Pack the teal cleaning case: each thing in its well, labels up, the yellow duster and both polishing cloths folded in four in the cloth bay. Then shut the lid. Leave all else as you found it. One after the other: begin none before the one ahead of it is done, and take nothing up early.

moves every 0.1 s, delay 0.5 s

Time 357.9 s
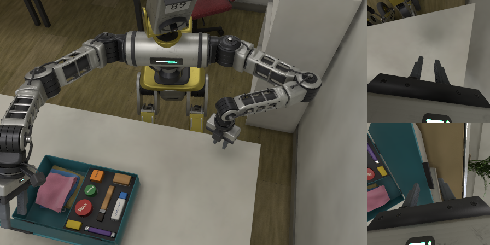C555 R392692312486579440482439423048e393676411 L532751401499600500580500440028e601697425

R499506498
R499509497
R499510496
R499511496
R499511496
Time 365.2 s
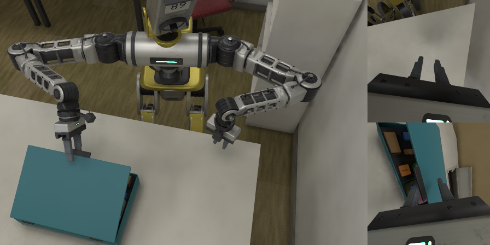C555 R408730377503576435482437425044e355696463 L532751401499600500580501440028e601697425

R501514504498499499500
R501513504498499499500
R500513503
R500513503499499499500
R500513503499499499500
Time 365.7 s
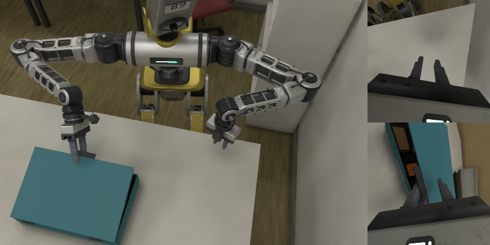C555 R409740381507574433482435426044e354697468 L532751401499600500580501440028e601697425

R500512502499499499500
R501512502499499500500
R501510502499499500500
R501510501499499499500
R500510501
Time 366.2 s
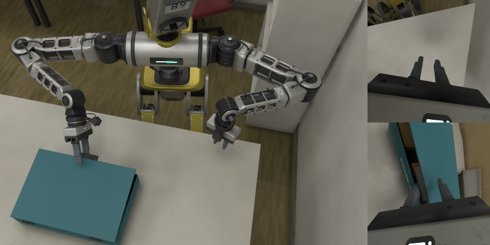C555 R410746383509572431482433428044e354698471 L532751401499600500580501440028e601697425

R500509501
R500508501499499500500
R500506500
R500505500
R500505500
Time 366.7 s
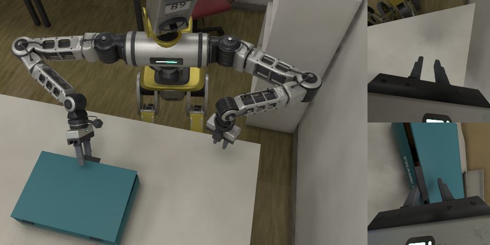C555 R410752383511571430483432428044e354698472 L532751401499600500580500440028e601697425

R500505500
R500505499
R500505499
R500505499
R500505499
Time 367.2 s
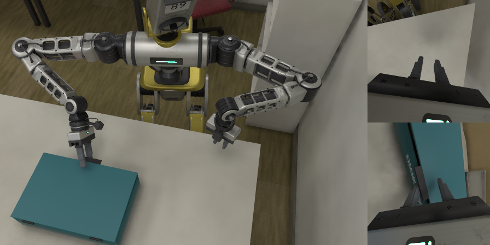C555 R410756384512570430483432429044e354699472 L532751401499600500580501440028e601697425

R499505499
R499505500
R500503501
hold
hold
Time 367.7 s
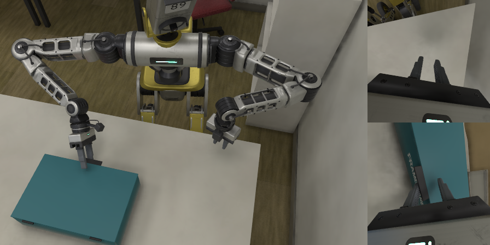C555 R410759384512570430483432429044e354699471 L532751401499600500580500440028e601697425

hold
R497499502500500500540 L500500500500500500540
R493497504500500500540 L500500500500500500540
R489496506500500500540 L500500500500500500540
R487495508500500500525 L500500500500500500540
R487495509 L500500500500500500539
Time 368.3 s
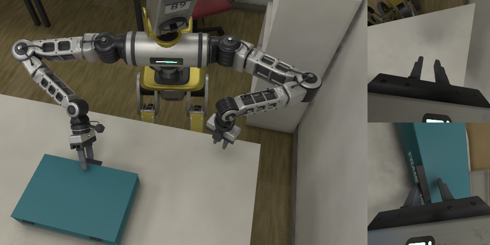C555 R410760384512570430483432429044e354700470 L532751401499600500580501440028e601697425

R487496508
R487495508501501501500
R485494508502501503500e501498516
R483492509504501506500e502499516
R480490510506502508500
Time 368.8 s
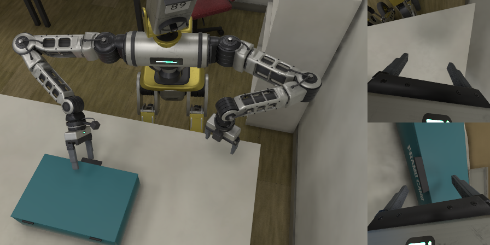C555 R405758387512570430483432429109e354698476 L532751401499600500580501440109e601697425

R476488512508502509500
R473486514509502510500
R471485515510502511500
R470485516511501509500
R469485517511500506500
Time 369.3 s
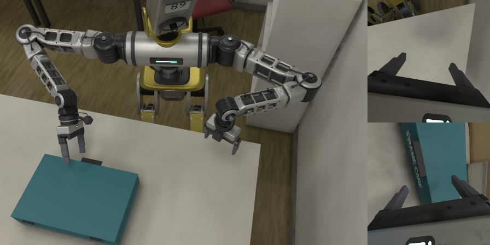C555 R396754392505575434487435426109e356695487 L532751401499600500580501440108e601697425

R469486519511498504500
R470487519512497502500
R471487519512497500500e503502511
R472487519511497499500
R473488519511497498500
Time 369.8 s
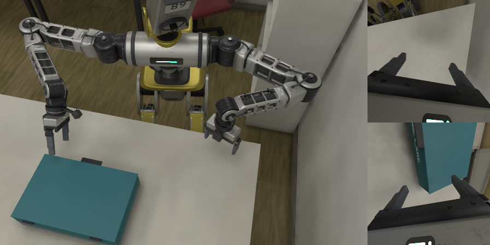C555 R382747399491584447494446416109e357693493 L532751401499600500580501440108e601697425

R475490517510497499500
R478491514509497499500
R482492512507498500500
R486494509506499500500
R489495507505499500500
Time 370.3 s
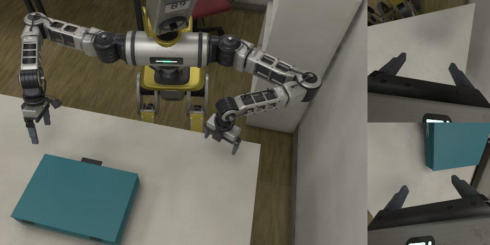C555 R365739410493594467500466406109e359692500 L532751401499600500580500440108e601697425

R492497505
R496498503501500500500
R499499501501500500500
hold
hold
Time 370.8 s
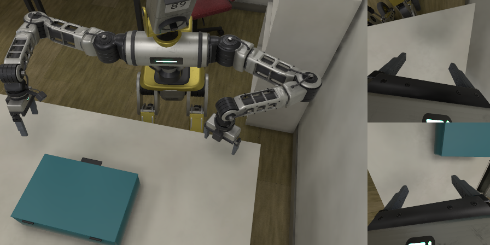C555 R356736416495598479504479402109e359692500 L532751401499600500580501440108e601697425

hold
hold
hold
hold
hold
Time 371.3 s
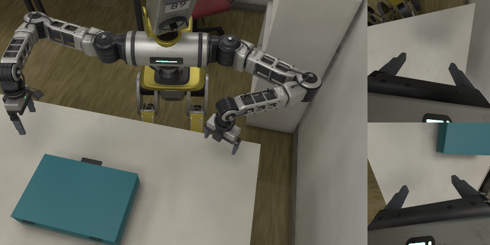C555 R355735417496598480504480402109e359692499 L532751401499600500580501440108e601697425

hold
hold
hold
hold
hold
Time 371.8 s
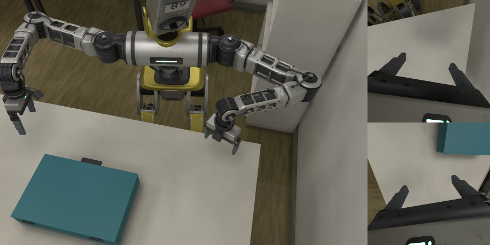C555 R355735417496598480504480402109e359692499 L532751401499600500580501440108e601697425

hold
hold
hold
hold
hold
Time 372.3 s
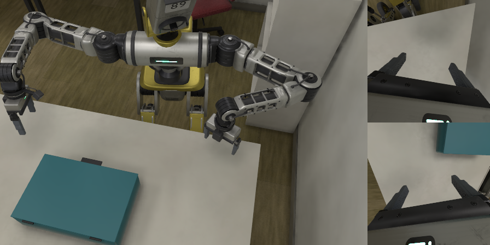C555 R355735417496598480504480402109e359692499 L532751401499600500580501440108e601697425

done
